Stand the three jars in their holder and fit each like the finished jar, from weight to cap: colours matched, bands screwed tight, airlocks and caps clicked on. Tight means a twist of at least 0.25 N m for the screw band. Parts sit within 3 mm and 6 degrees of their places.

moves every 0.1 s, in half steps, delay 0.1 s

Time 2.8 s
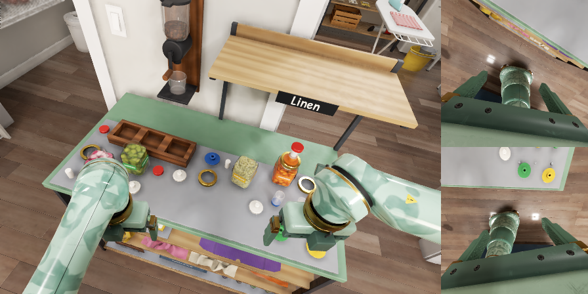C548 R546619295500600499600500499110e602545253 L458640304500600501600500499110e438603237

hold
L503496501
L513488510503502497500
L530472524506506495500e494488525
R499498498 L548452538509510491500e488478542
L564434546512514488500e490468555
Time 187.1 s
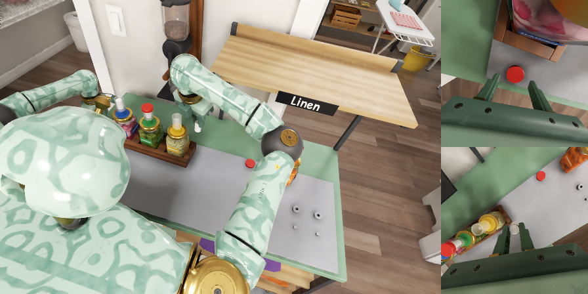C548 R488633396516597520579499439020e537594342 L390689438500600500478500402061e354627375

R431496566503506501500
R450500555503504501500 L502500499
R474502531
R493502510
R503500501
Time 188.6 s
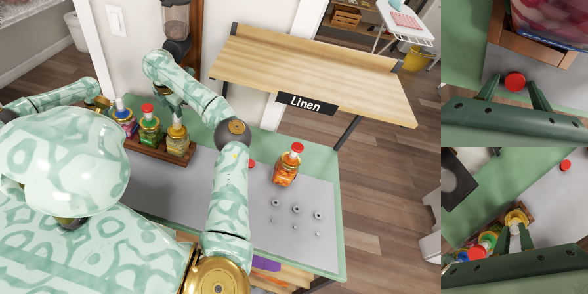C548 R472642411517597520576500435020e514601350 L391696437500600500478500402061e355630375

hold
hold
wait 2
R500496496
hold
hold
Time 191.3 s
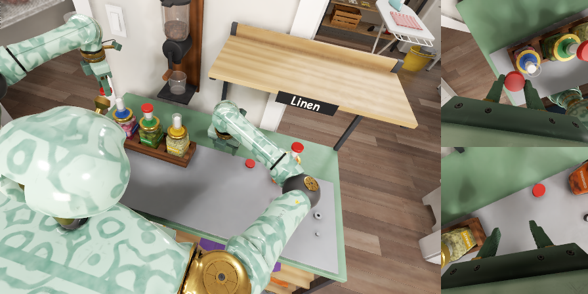C548 R520668395510597524591501458061e562626328 L410639431500600500564500423040e362596377

R597564525499484498500 L533506490499484498500
R591558527502486499500 L509502496
R574550524502488499500
R553540520502492499500
R527522512502496499500
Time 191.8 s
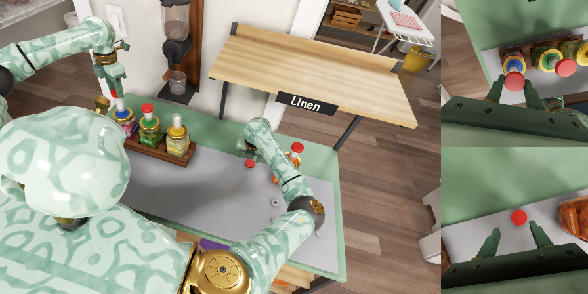C548 R544685402507597524596500471061e566637320 L418639428500600500574500433040e366594378

R507506506
hold
hold
hold
hold
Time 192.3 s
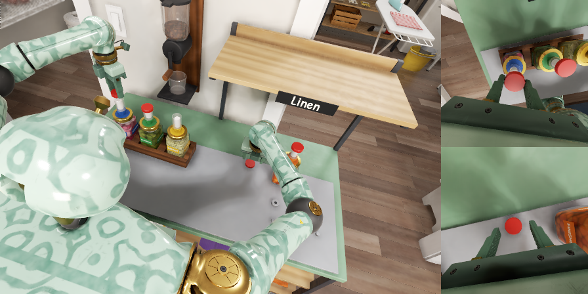C548 R548688403507597525596500473061e565638320 L418639429500600500574500433040e366594378

hold
R497498499
hold
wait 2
R496516502 L501510497
R495532502 L499520498499504503500
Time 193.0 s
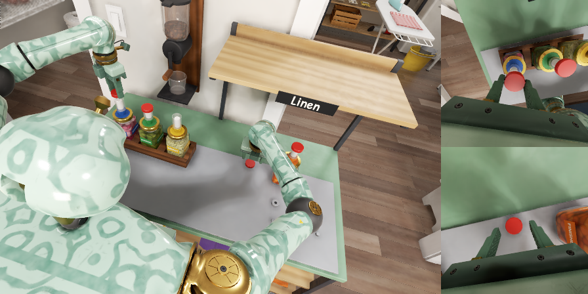C548 R548688403507597525596500473061e565638320 L418639428500600500574500433040e366594378

R496536500 L498522501501526502500
R500526500 L500520500500552500500
R499514498 L499518498500562500500
L498516501500560500500
L500518500500538500500
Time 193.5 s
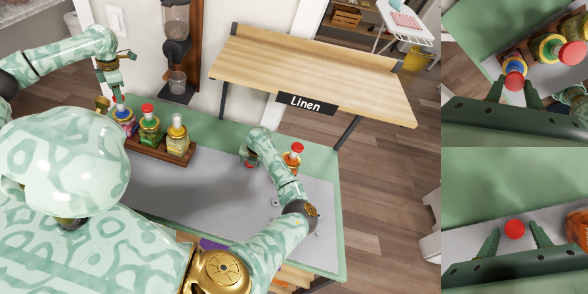C548 R547696404507597525596500473061e564641320 L418645429500600500544500410040e366600379

L499518498
L497520499
L498518501
L498508501
L500498500
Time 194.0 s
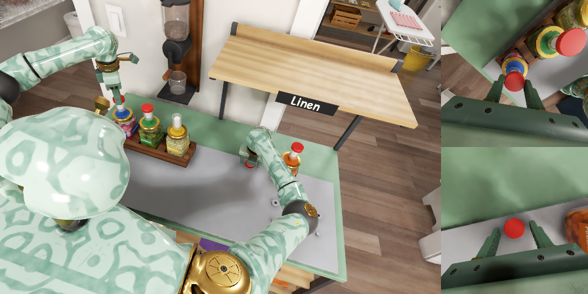C548 R547695403507597525596500473061e564641320 L418646428500600500533500406040e366602380

L499496498
L499496498
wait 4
L499496498500500500500
R501500497
hold
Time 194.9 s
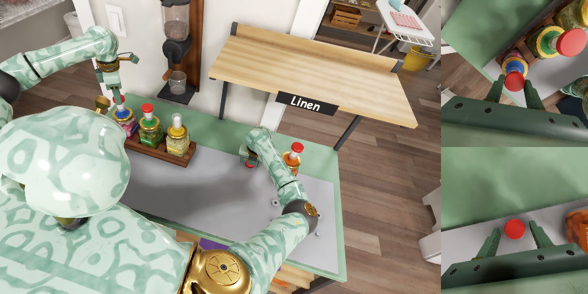C548 R547695404507597525596500473061e564641320 L418646429499600500534500406040e366601379

hold
hold
L499498498
hold
hold
R500498500
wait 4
R499498498500500500460 L499498498500500500513
R499498498500500500460
R499500498500500500460
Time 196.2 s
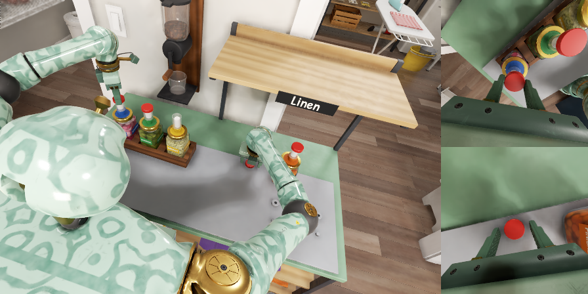C548 R547695404507597525596500473059e564641320 L418646429499600500534500406043e366601379

R500500500500500500490
R500496500500500500490 L500496500
R502482499500500500490 L502482499
R490466498 L500468489500496500500
R453452497502502499500 L490462452500484500500
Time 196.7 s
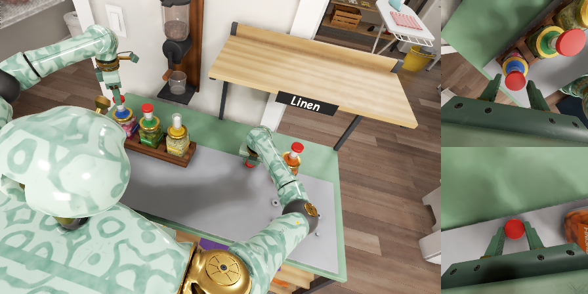C548 R547694404507597525596500473040e564641320 L418644429499600500534500406053e366600379

R415444496500504500500 L478470418499470498500
R398434487500506500500 L471484397499464498500
R398428478500506500500 L471498390497462499500
R402424472498506501500 L473506390498462501500
R405422470498508501500 L473512390498462501528
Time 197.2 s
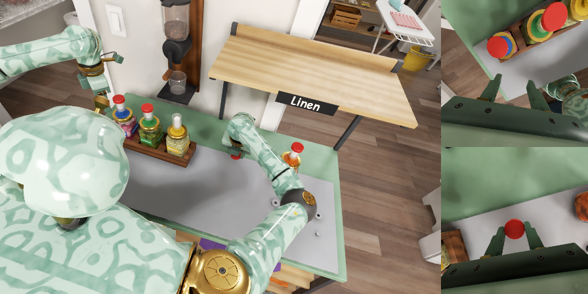C548 R527678401508596526595500469040e561634326 L413639408500600501557501418053e351594371

R404418473498506501500 L471516390497462499500
R403416475498506501500 L473520396496464500540
R403416484498506501500 L477522409496468500529
R404418495500506500500 L483520429497474499500
R401420509501506502500 L491512460497486499500
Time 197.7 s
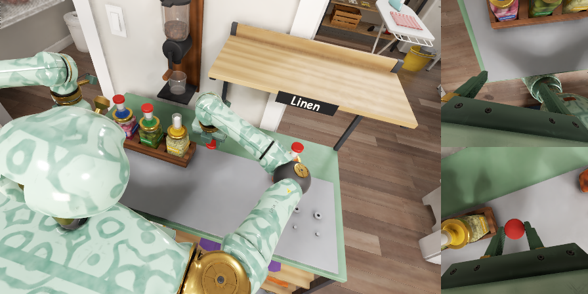C548 R501657395510596524593500464040e552617337 L405643381500600501581501441110e336595359

R402424522501506502500 L496504486
R410438543501506502500 L499500498498500501500
R421454559500506500500e393476535
R443476563e405500527
R462494557503502501500e429506517
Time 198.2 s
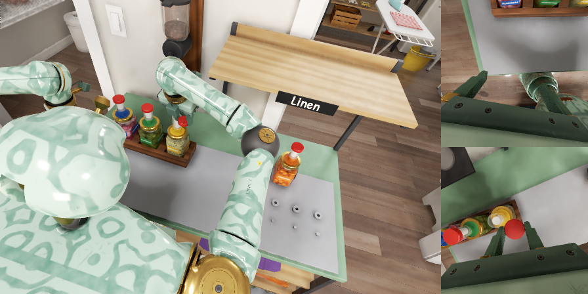C548 R477639403511597523591499458040e527601348 L404645376500600500584500446110e334595357

R484500533
L501498497
R502500499
hold
R500502500
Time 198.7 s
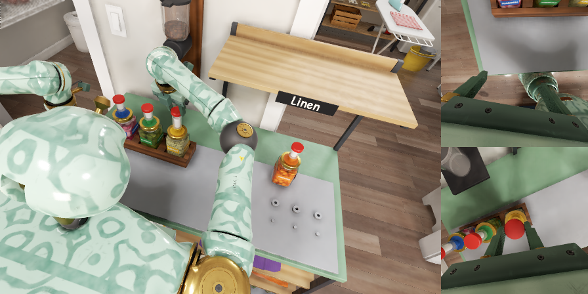C548 R472638411511597524590500457040e518602350 L404645376500600500584500446110e334595357

R498510501
R497518499500506500500
R499522498500530500500
R500520500500554500500
R500516500500564500500
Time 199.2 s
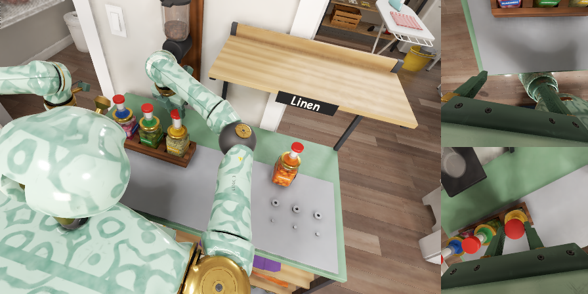C548 R471642411513597522586500448040e517603350 L404645376500600500584500446110e334595357

R499516498500558500500
R501516497501534502500
R501520497
hold
R500516500
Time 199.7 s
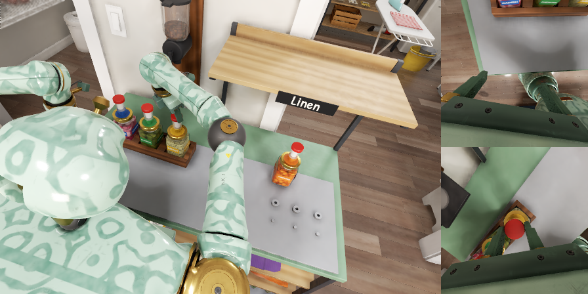C548 R472645411521596516559501419040e511601350 L404645375500600500584500446110e334595357

R499506498
R499498498
R499496498
hold
hold
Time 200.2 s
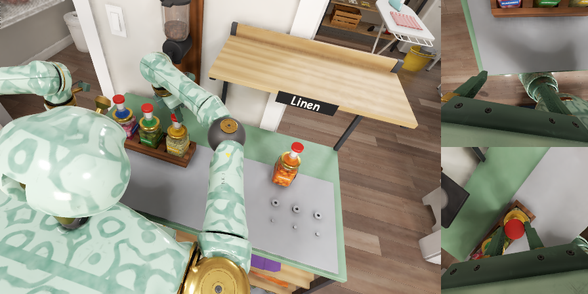C548 R472645411521597515559500419040e510600350 L404645376500600500584500446110e334595357

R499496498500500500500
hold
hold
R499496498500500500513
hold
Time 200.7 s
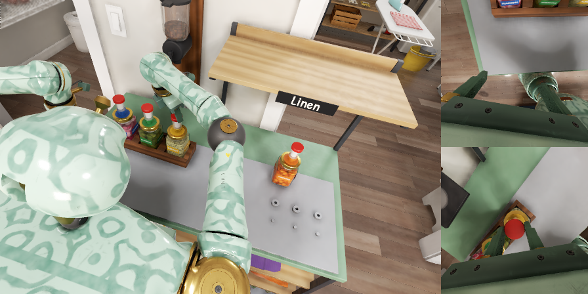C548 R472645411521597515559500419042e510600350 L404645376500600500584500446110e334595357

hold
hold
R502496499
R501482497
R505470491500496500500
R524468461497482503500
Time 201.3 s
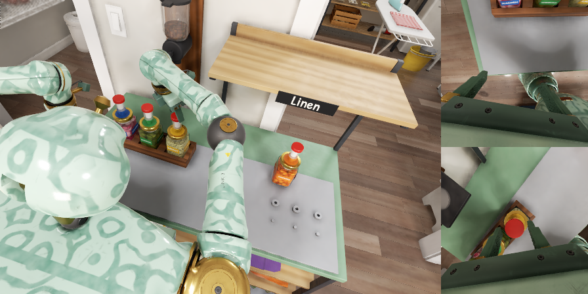C548 R472642411521597515559500420053e510599350 L404645376500600500584500446110e334595357

R549474428494470507500
R567484409493464508500e631500470
R570496401490462507500
R569504399490460507500
R568506397487460506528
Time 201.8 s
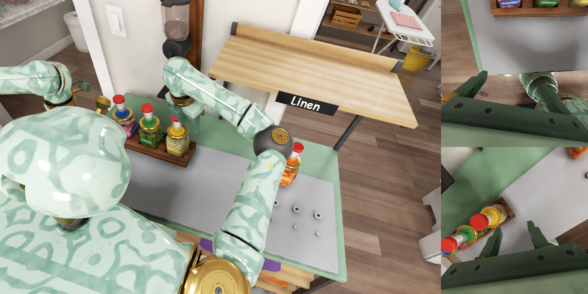C548 R486638390511598516581501441053e537597343 L404645376500600500584500446110e334595357

R570510396486460504500e597524441
R570512396486460504540e590530436
R571514398486460502529e581528431
R569514399486462502500
R566518403487464501500
